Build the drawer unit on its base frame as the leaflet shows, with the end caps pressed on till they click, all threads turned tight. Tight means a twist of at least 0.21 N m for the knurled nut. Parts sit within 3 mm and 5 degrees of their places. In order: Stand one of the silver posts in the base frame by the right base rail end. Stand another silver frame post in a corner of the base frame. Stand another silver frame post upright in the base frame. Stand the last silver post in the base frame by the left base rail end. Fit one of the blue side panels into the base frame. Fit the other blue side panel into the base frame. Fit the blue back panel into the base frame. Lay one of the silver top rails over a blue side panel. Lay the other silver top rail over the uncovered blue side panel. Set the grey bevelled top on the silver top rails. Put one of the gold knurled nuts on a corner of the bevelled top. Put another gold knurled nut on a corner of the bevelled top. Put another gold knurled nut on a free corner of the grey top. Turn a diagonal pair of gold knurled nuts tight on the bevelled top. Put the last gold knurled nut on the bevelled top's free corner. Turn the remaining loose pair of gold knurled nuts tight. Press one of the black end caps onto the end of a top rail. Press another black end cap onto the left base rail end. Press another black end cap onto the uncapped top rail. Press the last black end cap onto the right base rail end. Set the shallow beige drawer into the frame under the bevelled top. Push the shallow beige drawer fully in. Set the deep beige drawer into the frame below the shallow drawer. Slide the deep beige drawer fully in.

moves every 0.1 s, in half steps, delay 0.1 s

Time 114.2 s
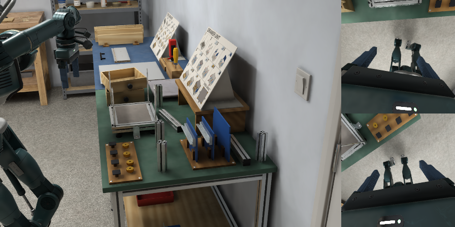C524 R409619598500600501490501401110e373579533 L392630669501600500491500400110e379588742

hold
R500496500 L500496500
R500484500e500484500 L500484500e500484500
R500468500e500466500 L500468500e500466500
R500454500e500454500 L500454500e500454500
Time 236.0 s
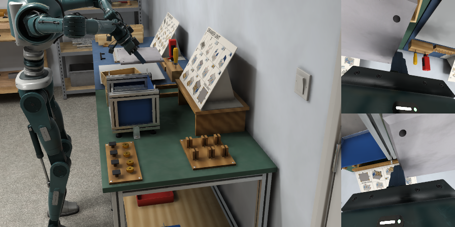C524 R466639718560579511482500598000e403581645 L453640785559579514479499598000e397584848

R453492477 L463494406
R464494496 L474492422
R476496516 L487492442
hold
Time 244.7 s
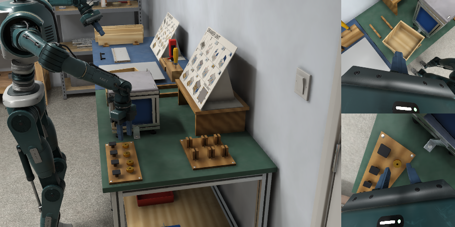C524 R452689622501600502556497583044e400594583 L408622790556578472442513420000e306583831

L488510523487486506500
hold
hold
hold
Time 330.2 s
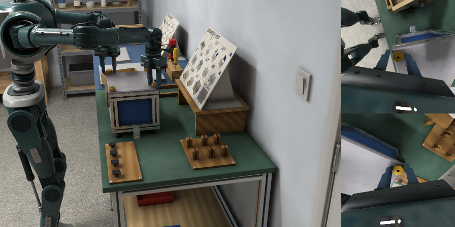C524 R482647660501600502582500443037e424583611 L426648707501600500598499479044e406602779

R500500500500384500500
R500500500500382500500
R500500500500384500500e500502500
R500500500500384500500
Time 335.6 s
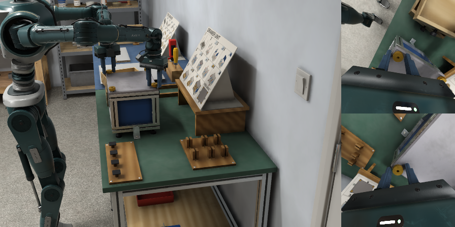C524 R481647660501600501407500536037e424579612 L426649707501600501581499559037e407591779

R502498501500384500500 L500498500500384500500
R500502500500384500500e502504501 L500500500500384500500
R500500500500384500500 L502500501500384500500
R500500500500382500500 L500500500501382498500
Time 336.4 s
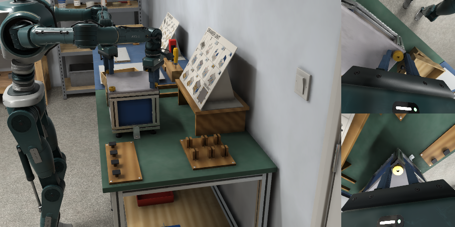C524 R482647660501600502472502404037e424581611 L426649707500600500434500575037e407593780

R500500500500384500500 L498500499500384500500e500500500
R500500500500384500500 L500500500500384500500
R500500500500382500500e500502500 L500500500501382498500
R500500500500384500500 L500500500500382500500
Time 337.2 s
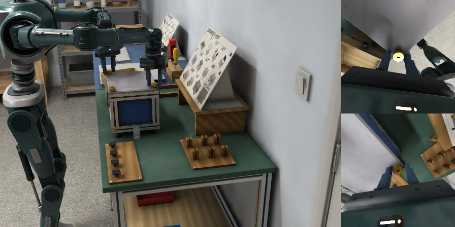C524 R482647660501600502598500481037e424583611 L426649707501600500432501427037e407596780

R500500500500384500500e500502500 L500500500500384500500
R500500500500384500500 L500500500500384500500
R500500500500384500500 L500500500500382500500
R500500500500384500500e500500500 L500500500500382500500e500506500
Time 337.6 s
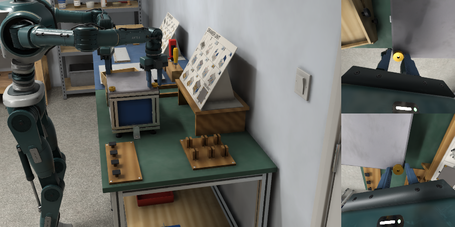C524 R482647660500600502580499560037e424584611 L426649707501600500509500400037e407598779

R500500500500384500500 L498500499501384498500
R502500501501382498500 L498500499501384498500
R500500500501382498500e502498501 L500500500500384500500
R500500500500384500500 L502500501500382500500
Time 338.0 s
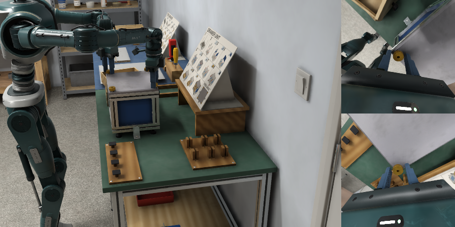C524 R482647660501600502509498600037e424585611 L426649707501600501580500440037e407600779

R500498500500392500500 L500500500500390500500
R500500500500430500500 L500500500500430500500
R498502499500472500500 L500500500500472500500
R500500500
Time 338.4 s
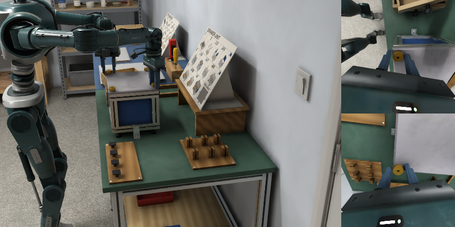C524 R482647660501600501450499586037e424585611 L426649707500600501600500497037e406603779

hold
R500500500500502500486 L500500500500504500487
R500500500500514500500 L500500500500514500500e500490504
R500500500500534500500 L498500499500532500500
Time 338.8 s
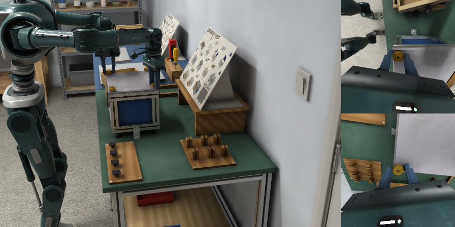C524 R482647660501600502450499587032e424585611 L426649707500600501600500496028e406603779

R500500500500570500500 L500500500500568500500
R500500500500602500500 L500500500500602500500
R500500500500618500500e502492504 L500500500500620500496
R500500500500622500500 L500500500500622500500e501482506
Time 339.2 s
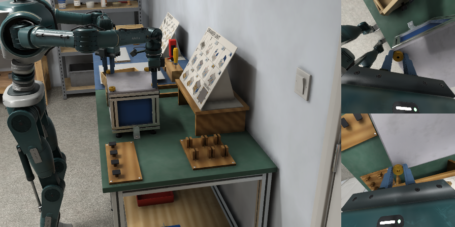C524 R482647660501600502504498600027e424585611 L426649707501600501584500445027e406601779

R500500500500622500500 L499500502500622500500
R500500500500624500500 L499500502500624500500
R500500500500624500500 L499500502500624500500
R500500500500622500500e500498500 L499500502502624501500
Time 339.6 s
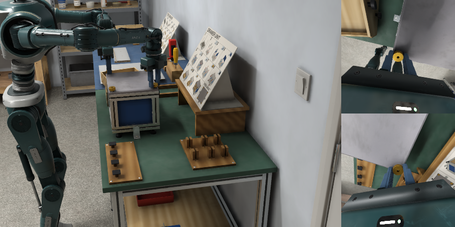C524 R482647660501600502579498561027e424584611 L426649707501600500511500401027e407598779

R500500500500622500500 L499500502502622501500e501488503
R500500500500622500500 L499500502502622501500
R500500500500624500500 L499500502500624500500
R500500500500622500500e501492503 L499500502500624500500e500490500
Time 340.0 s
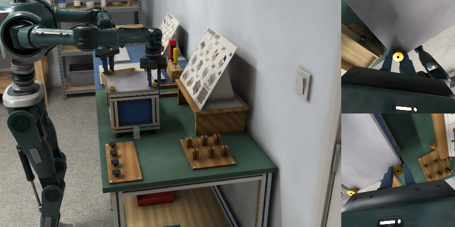C524 R482647660501600502598499478027e424583611 L426649707501600500430501429027e407596780

R500500500500622500500 L500500500500622500500
R500500500500622500500 L500500500502622501500
R500500500500624500500e501494503 L500500500502624501500e501490498
R500500500500624500500 L500500500500624500500
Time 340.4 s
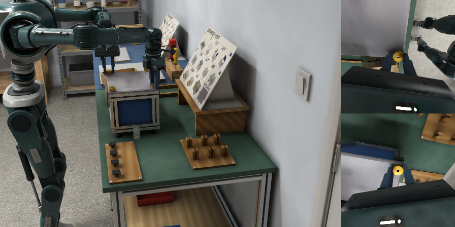C524 R482647660501600502546501411027e424583611 L426649707501600500400501508027e407595780

R500500500500624500500 L500500500500624500500
R500500500500624500500e501494503 L500500500500624500500e499492502
R500500500500622500500 L500500500500624500500
R500500500500622500500 L500500500500624500500
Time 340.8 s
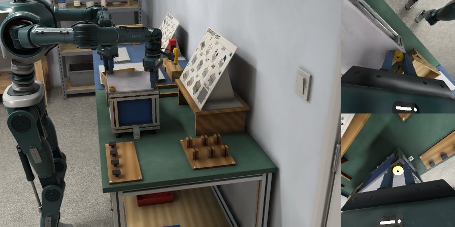C524 R482647660501600502461502408027e424581611 L426649707501600500443500582027e407593780

R500500500500624500500e501494503 L500500500500624500500e500492500
R500500500500624500500 L500500500500624500500
R500500500500622500500 L499500502502622501500
R500500500500622500500e501492503 L499500502502622501500
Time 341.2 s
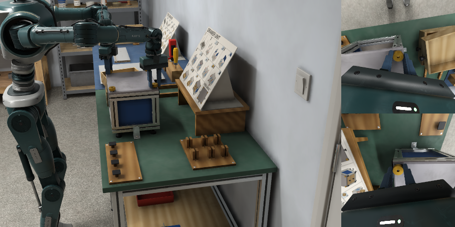C524 R482647660501600501404501472027e424580612 L426649707501600500527500596027e407592780

R500500500500624500500 L499500502500622500500
R500500500500616500500 L499500502500616500500e500494500
R500500500500574500500 L499500502502574501500
R500500500500530500500 L499500502502530501500
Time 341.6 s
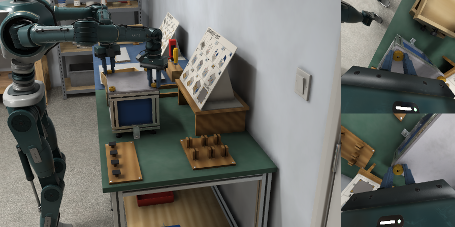C524 R482647660501600501414500551027e424579612 L426649707501600500589499545027e407591780

hold
hold
R500500500500454500510 L499500502500454500510
R502500501500408500500e498504499 L499500502500406500500
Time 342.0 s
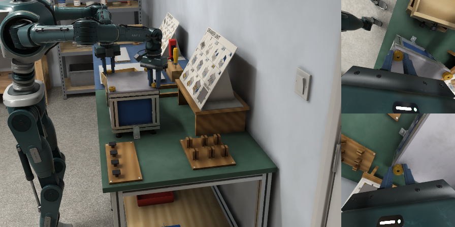C524 R482647660501600501416500554027e424579612 L426649707501600500591499542027e407591779

R499500502500384500500 L499500502500382500500e500502500
R499500502500382500500 L500500500500382500500
R500498500500384500500 L501498498500384500500
R501502498500384500500e502504501 L500500500500384500500
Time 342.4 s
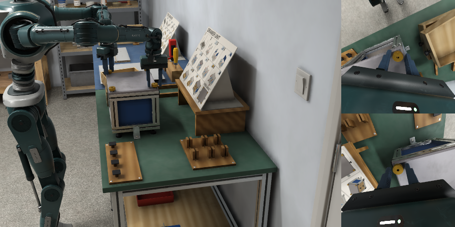C524 R482647660501600501403502476037e424580612 L426649707501600500532500595037e407592780

R500500500500384500500 L500500500500384500500
R500500500500382500500 L500502500500384500500e500502500
R500500500500384500500 L500500500500384500500
R500500500500384500500 L500500500500382500500
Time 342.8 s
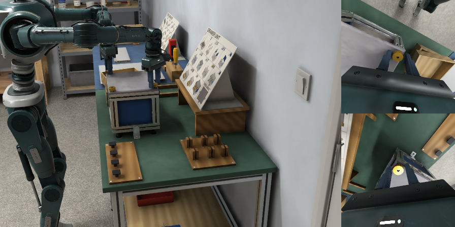C524 R482647660501600502453502412037e424581611 L426649707501600500451500587037e407593780

R500500500500384500500 L500500500500382500500
R500500500499382502500e501502503 L500500500500384500500
R500500500500382500500 L500500500500384500500e500502500
R500500500500384500500 L500500500500384500500
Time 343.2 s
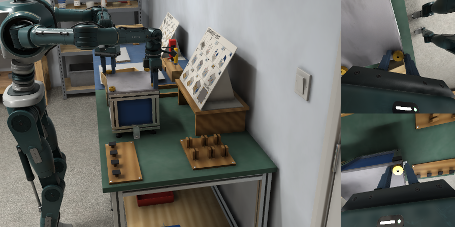C524 R482647660501600502533501406037e424582611 L426649707501600500403501522037e407595780

R500500500500384500500 L500498500500382500500
R500502500500384500500 L500502500500382500500
R500500500500384500500e502504501 L500502500500384500500
R500500500500382500500 L500500500500384500500
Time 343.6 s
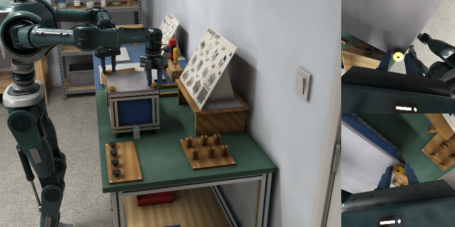C524 R482647660501600502592500460037e424584611 L426649707501600500418501443037e407596780

R500498500500382500500e500498500 L500498500500382500500e501502498
R500500500500382500500 L500500500500382500500
R500500500500384500500 L500500500500384500500
R500502500500384500500e500502500 L500500500500384500500
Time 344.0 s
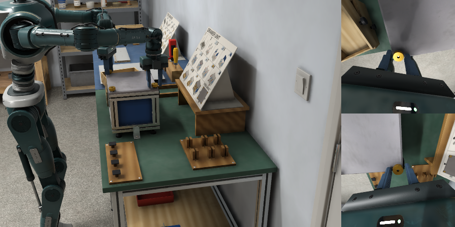C524 R482647660501600502591499542037e424584611 L426649707501600500487500401037e407597780

R500500500500384500500 L500500500500382500500
R502498501500384500500 L498500499500384500500
R500500500500382500500e500502500 L498500499500384500500
R500500500500382500500 L500500500500384500500
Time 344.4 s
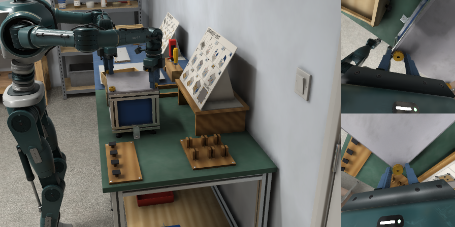C524 R482647660500600501530499595037e424585611 L426649707501600500565500424037e407599779

R500500500500384500500 L500500500500384500500
R500500500500392500500e500500500 L500500500500390500500
R500500500500430500500 L500500500500428500500
R500500500
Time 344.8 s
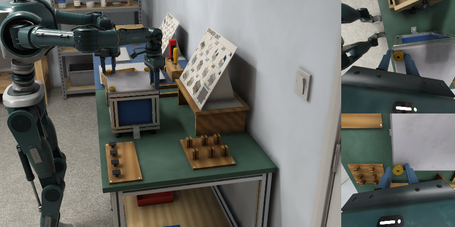C524 R482647660501600501454499589037e424585611 L426649707500600500600500492037e406602779

R500500500502494501500
hold
hold
R500500500500516500487 L500500500501514498487
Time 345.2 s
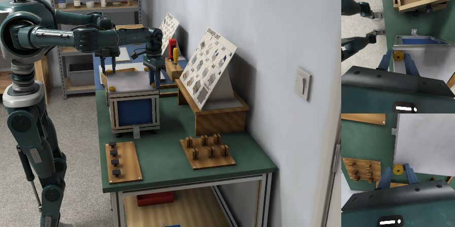C524 R482647660500600502449499586037e424585611 L426649707500600500600500497037e406603779

R500500500498536499500 L500500500500534500500e502488501
R500500500498570499500 L500500500500570500500
R500500500500600500500 L500500500500602500500
R500500500500618500500e498496499 L499500502500618500500
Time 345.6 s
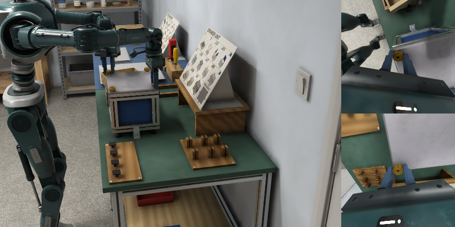C524 R482647660501600501482499598028e424585611 L426649707501600500593499463027e406601779

R500500500500624500496 L499500502500624500500
R500500500500624500500 L499500502500624500500e502486501
R500500500500624500500 L499500502502624501500
R500500500500622500500e498492499 L499500502502622501500
